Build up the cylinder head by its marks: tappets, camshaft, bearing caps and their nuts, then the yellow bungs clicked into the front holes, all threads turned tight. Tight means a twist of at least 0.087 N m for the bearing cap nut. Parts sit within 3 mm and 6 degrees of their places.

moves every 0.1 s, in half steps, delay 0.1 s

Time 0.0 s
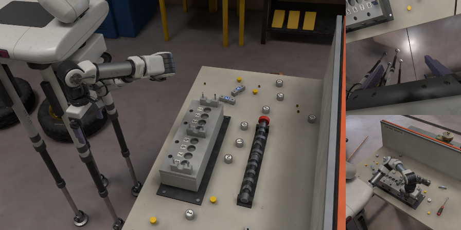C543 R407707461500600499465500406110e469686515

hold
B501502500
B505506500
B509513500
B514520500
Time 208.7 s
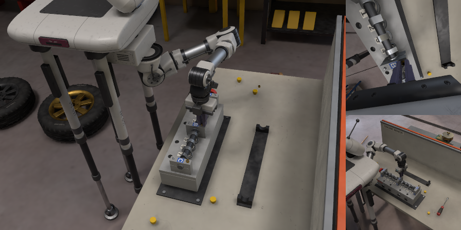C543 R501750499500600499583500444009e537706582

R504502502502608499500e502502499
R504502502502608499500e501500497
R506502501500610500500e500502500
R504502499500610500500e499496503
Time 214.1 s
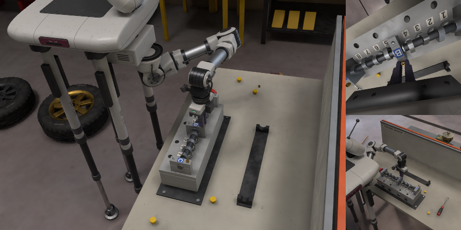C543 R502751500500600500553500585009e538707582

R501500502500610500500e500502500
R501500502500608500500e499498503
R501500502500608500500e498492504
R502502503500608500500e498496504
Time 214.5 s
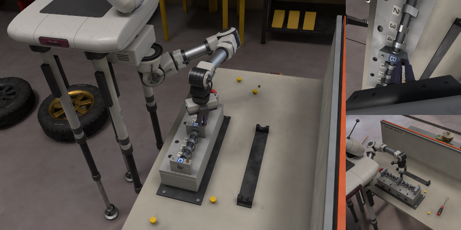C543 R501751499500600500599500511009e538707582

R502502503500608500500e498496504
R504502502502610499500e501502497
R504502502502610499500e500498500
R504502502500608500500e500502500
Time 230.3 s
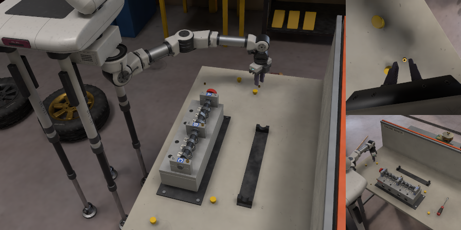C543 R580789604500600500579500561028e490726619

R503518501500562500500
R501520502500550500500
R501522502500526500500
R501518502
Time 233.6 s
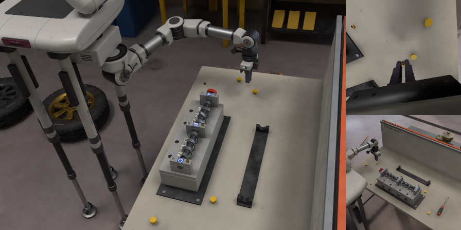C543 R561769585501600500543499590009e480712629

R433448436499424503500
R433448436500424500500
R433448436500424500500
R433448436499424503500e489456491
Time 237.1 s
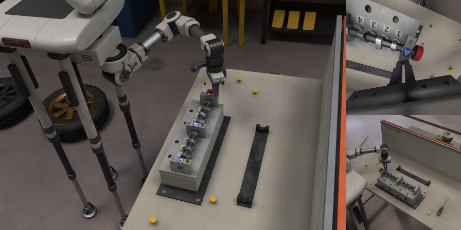C543 R519750544500600500480500598009e481706626

R500504500500610500500e501506502
R501504502500610500500e497492502
R499504503498610501500
R499504503498610501500e503512501
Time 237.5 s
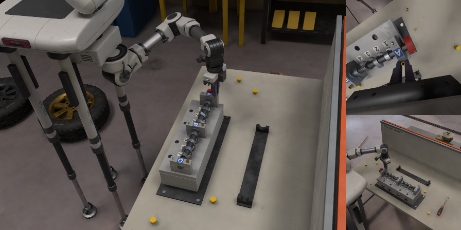C543 R519750544500600500566500575009e482706626

R499504503500612500500e498498501
R499504503500612500500
R502504503500610500500e498498501
R502504503500610500500e497494502
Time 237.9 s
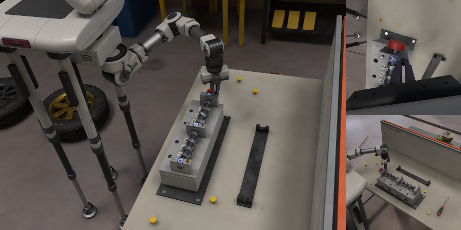C543 R518750544500600500600500504009e482708626

R502504503500610500500
R502504503500610500500e499504503
R502504503500610500500e497494502
R502504503500610500500
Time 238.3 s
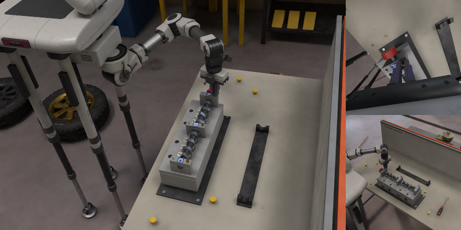C543 R518750544500600500572500431009e482707626

R504504502500610500500e497494502
R504504502500610500500
R504504502499610498500e503512501
R504504502500610500500e498500504
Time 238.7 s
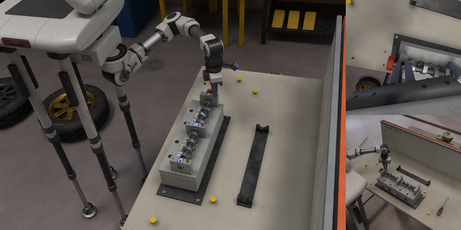C543 R518750544500600500500500400009e481707626

R504504502500610500500e497494502
R504504502499604498510
R504504499500566500508
R503504501500526500500
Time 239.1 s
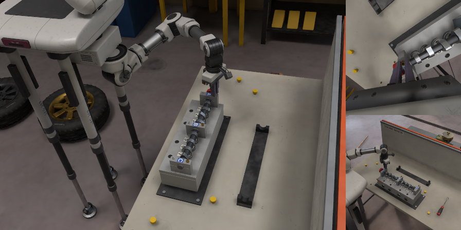C543 R518750545500600500436500424009e482708626

hold
hold
hold
hold
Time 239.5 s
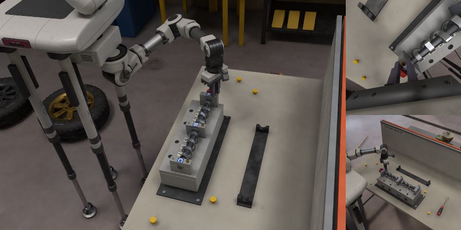C543 R518751545500600500421500438017e482709626

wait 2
R502500499500454500500
R502500499500410500500
R500500500500392500500
R500500500500392500500
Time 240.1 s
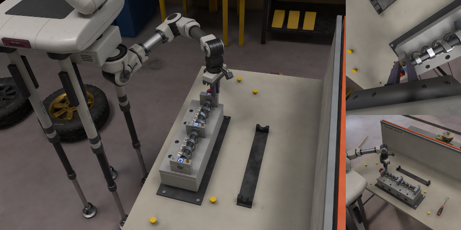C543 R519751544500600500437500422017e481707626

R500498500500392500500e486460500
R500498500500392500500
R500498500500390500500
R500500500500390500500e493482497
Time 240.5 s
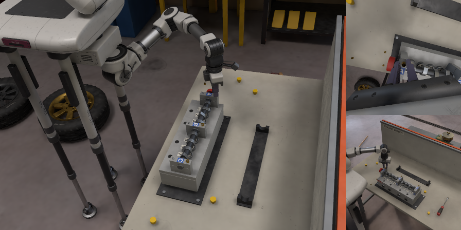C543 R519751544500600500512500401017e478699626

R500500500501392502500e499496498
R500500500500392500500e503506501
R500498500500390500500e501504502
R500500500500390500500e498496501
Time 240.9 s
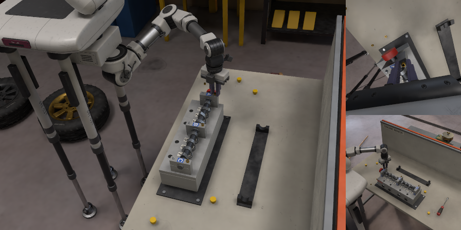C543 R519751544500600500586500448017e478697626

R500500500500392500500e502502499
R500500500502392499500
R500500500500392500500e502506499
R500498500500390500500e502504499
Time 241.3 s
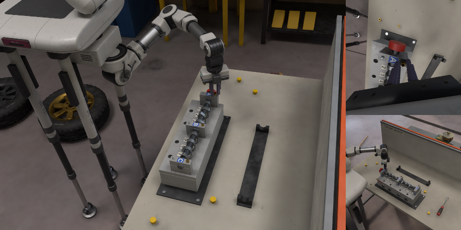C543 R519751544500600500597500526017e477696626

R502500499500390500500e501504502
R500498500502392499500e500498500
R500500500500392500500e499496498
R500500500500390500500e502502499
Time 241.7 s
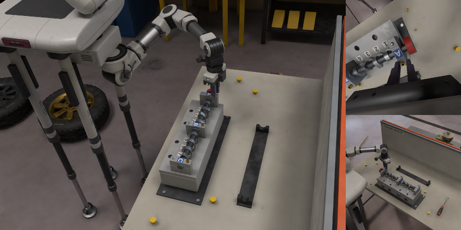C543 R519750544500600500548500588017e478697626

R500498500500390500500
R500498500501392502500e502502499
R500498500501392502500e502502499
R502502499500392500500e502504499
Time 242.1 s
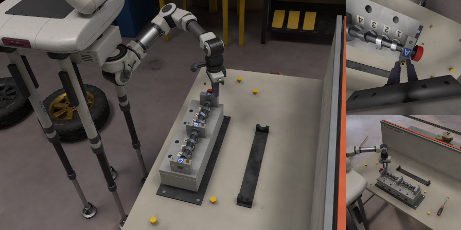C543 R519750545500600500470500595017e477696626

R500500500502390499500e500498500
R500500500500398500483
R500498500500436500500
R500500500500484500500
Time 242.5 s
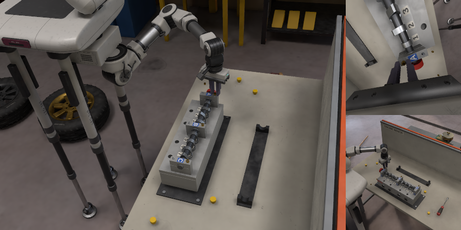C543 R519750544500600500416500554017e477695626

R500500500500542500500
R502500499500586500500
R502500499500606500500e515542504
R502500499500612500500
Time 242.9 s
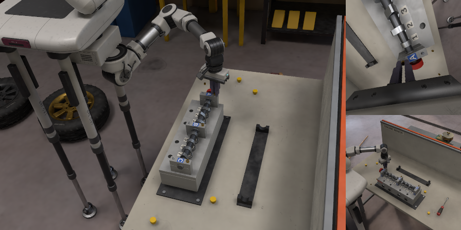C543 R519750544500600500417500556009e478697626

R500500500498612501500
R500500500498610501500
R500500500500610500500
R500500500499610498500e501508502
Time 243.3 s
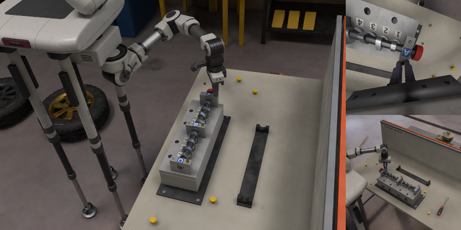C543 R519750544500600500494500600009e481705626

R501500502498610501500
R501502502498610501500e501506502
R499502503500610500500e497492502
R499502503500610500500
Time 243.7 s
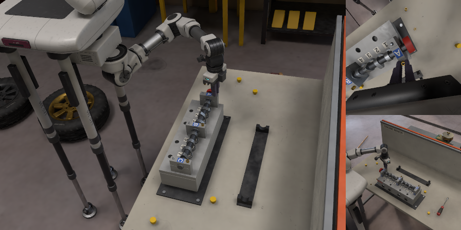C543 R519750544500600500569500573009e482707626

R502502503500610500500e498498501
R502502503500610500500e495492503
R502502503500610500500
R502502503500610500500e500502500
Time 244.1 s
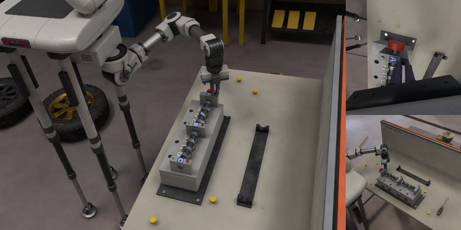C543 R518750544500600500600500500009e481706626

R502502503500608500500e498496501
R502502503500608500500
R505502504500610500500e498496501
R505502504500610500500e497494502
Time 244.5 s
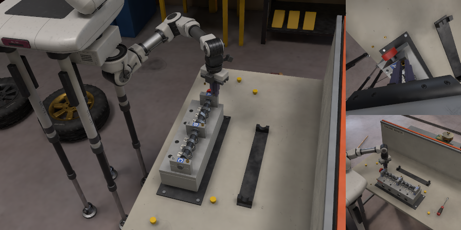C543 R518750544500600500569500428009e482708626

R504502502499610498500e498500501
R504502502499610498500e497494499
R506502501500610500500
R506502501500610500500
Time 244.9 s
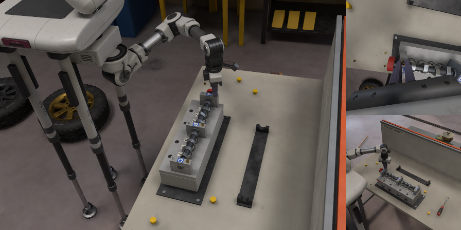C543 R518750544500600500494500400009e481707626

R506502501499610498500
R506502501499602498510
R504502499499564498508
hold
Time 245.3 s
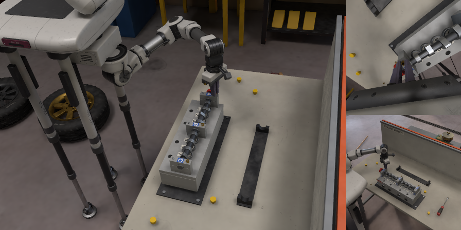C543 R518750544500600501425500434009e483712626

R504502499499504498500
hold
hold
hold
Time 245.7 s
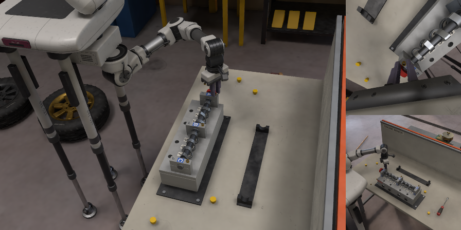C543 R519750544500600500418500443017e483713626

hold
hold
R500500500500454500500e493482504
R500500500500410500500
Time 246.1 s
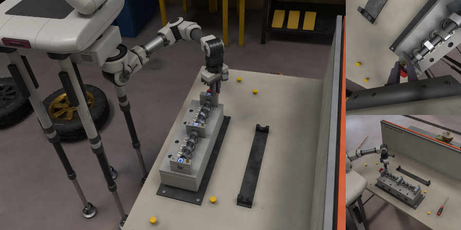C543 R519750544500600500418500443017e483713626

R500498500500392500500
R500500500500392500500
R500500500500392500500
R500500500500390500500
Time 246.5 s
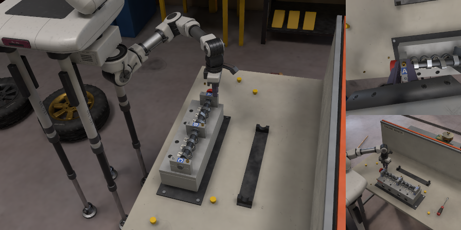C543 R519750544500600500476500403017e481707626

R500500500500390500500
R500500500500392500500e486460497
R500500500500392500500
R500498500500390500500e492480498
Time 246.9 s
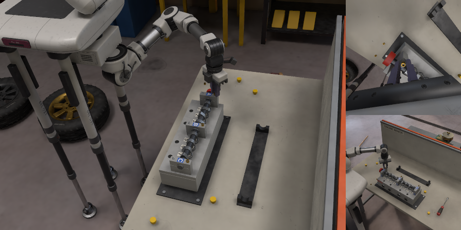C543 R519750544500600500562500421017e479699626

R500500500500390500500e498498501
R500500500500392500500e498496501
R500500500500392500500e499502503
R500500500500392500500
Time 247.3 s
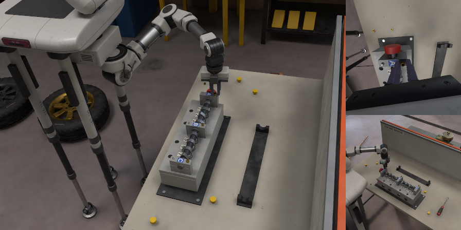C543 R519750544500600500600500490017e478696626

R500500500500390500500e501506502
R500500500500390500500e501504502
R500502500500392500500e504512502
R500500500502392499500e500500500
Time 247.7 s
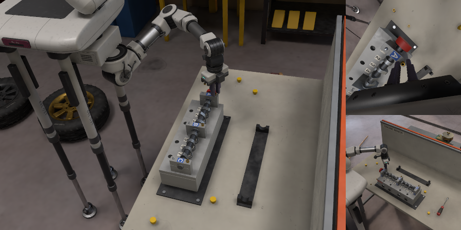C543 R519750544500600500576500565017e478696626

R500500500500390500500e502502499
R500498500500390500500e500500500
R500500500500392500500e499496498
R500500500501392502500e502502499
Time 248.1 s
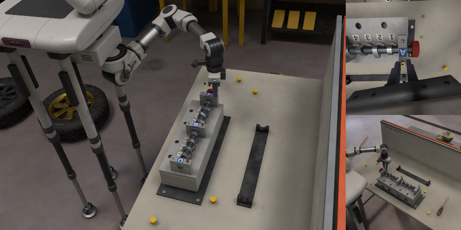C543 R519750544500600500505500600017e478697626

R500500500501390502500
R500500500502390499500e502504499
R500500500502392499500
R500500500500400500483e500500500
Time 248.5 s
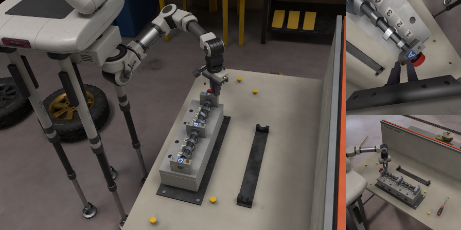C543 R519750544500600500432500573017e478696626

R501498502500436500500
R500500500500484500500
R500502500500540500500
R499502498500584500500e514536503
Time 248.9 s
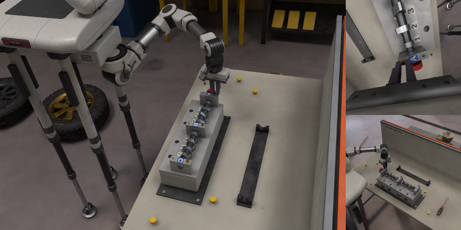C543 R519750545500600500412500547010e478696626

R501502497500606500500
R499502498498610501500
R500502500498612501500
R500502500498612501500
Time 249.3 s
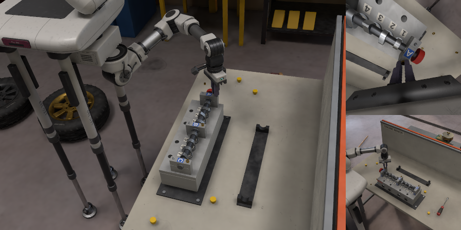C543 R519750544500600500459500591009e480703626

R498502501498610501500e501508502
R498502501498608501500
R498502501500608500500
R499502503500610500500e498496501
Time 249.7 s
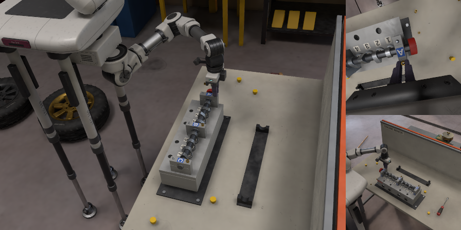C543 R519750544500600500547500588009e481707626

R499502503500610500500
R501502504500608500500e500502500
R501502504500608500500e496490501
R501502504500608500500
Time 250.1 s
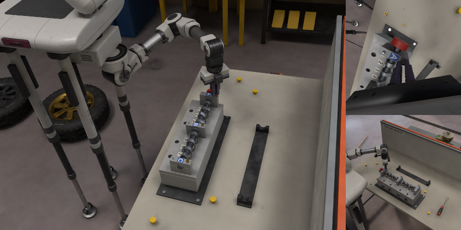C543 R519750544500600500596500527009e482708626

R501502504500610500500e501508502
R503502505500610500500e497494502
R503502505500608500500
R503502505502608499500e500500500
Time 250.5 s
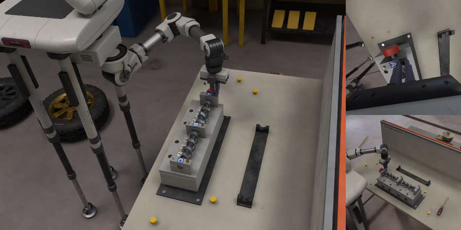C543 R518750544500600499590500457009e481707626

R505502504502608499500e499492498
R505502504500608500500
R505502504499608498500e498500501
R507502503499610498500e497494502
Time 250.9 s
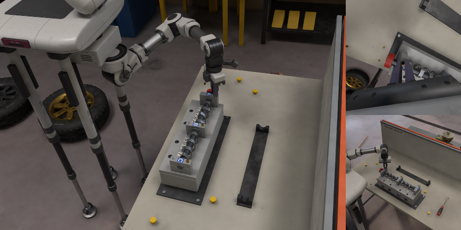C543 R518750544499600500523500403009e482708626

R507502503499610498500
R506502501499608498500
R506502501499608498500
R506502501499602498510
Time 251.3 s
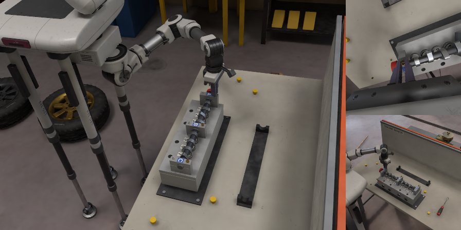C543 R518750544499600500454500411009e482710626

R506502498499564498508
R504502499499524498500
hold
hold
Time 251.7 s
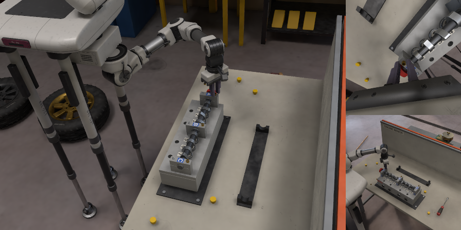C543 R519751545500600500417500444017e484714626

hold
hold
hold
R500500500500454500500
R500500500500410500500
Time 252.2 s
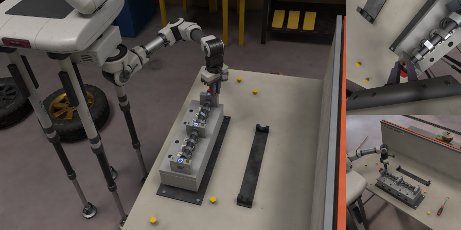C543 R519751544500600500418500443017e483714626

R500500500500392500500e489464502
R500500500500392500500
R500500500500392500500
R500500500500392500500
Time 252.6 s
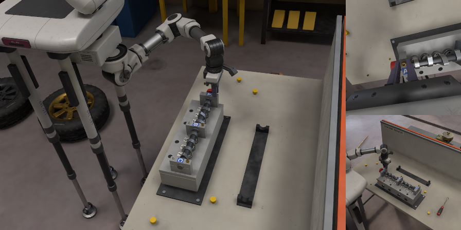C543 R519751544500600500475500403017e481707626

R500500500500390500500
R500498500500390500500
R500500500501392502500
R500500500501392502500
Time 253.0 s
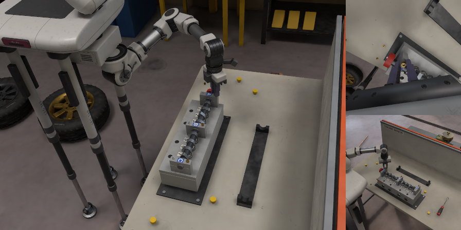C543 R519751544500600500553500415017e479701626

R500500500500390500500e494486499
R501498502502390499500e496492501
R500500500500392500500e500502500
R500500500500392500500e500502500
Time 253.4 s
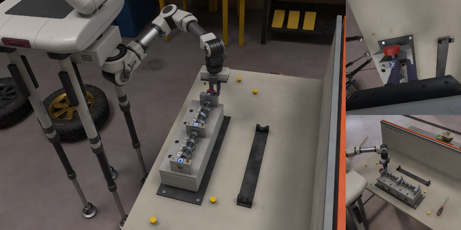C543 R519751544500600500595500470017e478696626

R500500500500392500500e503508501
R500500500502390499500e501504502
R500500500502390499500e499496498
R500500500500392500500e500502500
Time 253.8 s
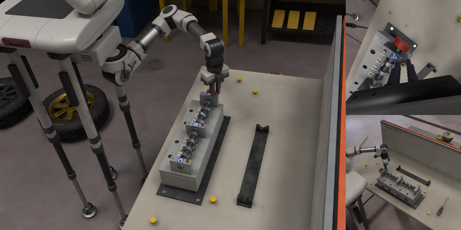C543 R519751544500600500588500547017e478697626

R500500500500392500500
R500500500500390500500e503506501
R500500500500390500500
R502502499500392500500e503504498
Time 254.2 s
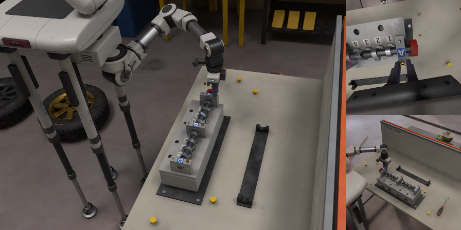C543 R519750545500600500517500599017e478697626

R500500500503392501500e502502499
R500500500500390500500e499496498
R500498500500390500500e502502499
R500500500500398500483
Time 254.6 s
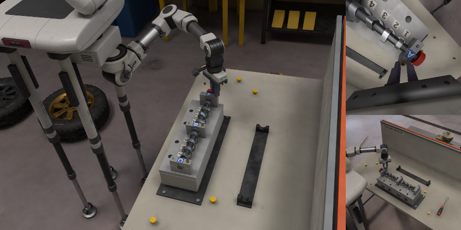C543 R519751544500600500440500580017e478696626

R500502500500436500500
R500500500500484500500
R500500500500542500500
R502500499500586500500e516536502
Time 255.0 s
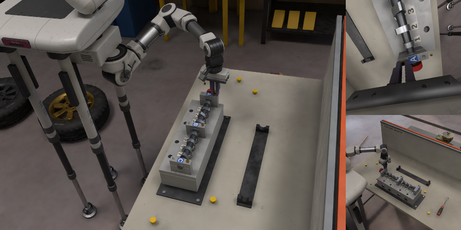C543 R519751545500600500410500543010e477695626

R502500499500606500500
R500500500500610500500
R500500500500610500500
R500500500500608500500
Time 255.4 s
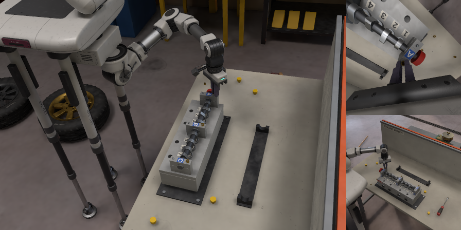C543 R519751544500600500451500587009e480702626

R500500500498608501500
R500500500498610501500e500502500
R499500503500610500500
R499500503500608500500e501508502
